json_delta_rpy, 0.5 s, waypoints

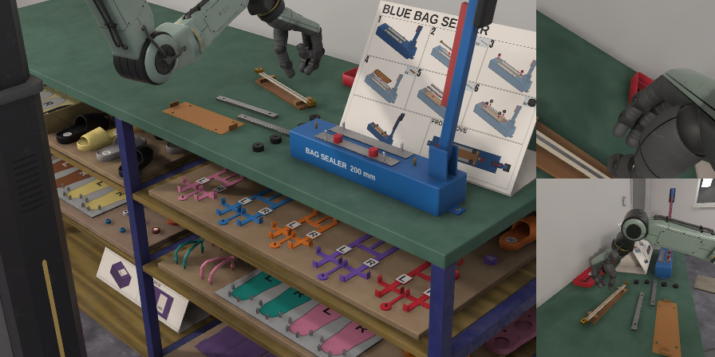R 691 89 65, 0 -3 -100, 97 -23 1, 20, tips 20 37 149, 31 75 150, 8 75 150, -13 48 80. Base. Camera -673 -1318 795, 59 66 -46, 73 -68 -5

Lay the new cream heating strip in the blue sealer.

{"arm": {"position": {"x": -17.8, "y": 24.9, "z": -12.0}, "rotation": {"roll": 1.4, "pitch": 0.2, "yaw": -0.9}, "thumb": {"thumb_x": -0.2, "thumb_y": -0.3, "thumb_z": 0.1}, "index": {"index_x": 0.0, "index_y": -0.2, "index_z": -0.3}, "middle": {"middle_x": 0.5, "middle_y": 0.0, "middle_z": 0.2}, "ring": {"ring_x": 0.0, "ring_y": 0.2, "ring_z": -0.1}}, "base": {"forward": 0.1, "left": 0.0, "turn_left": 0.0}}
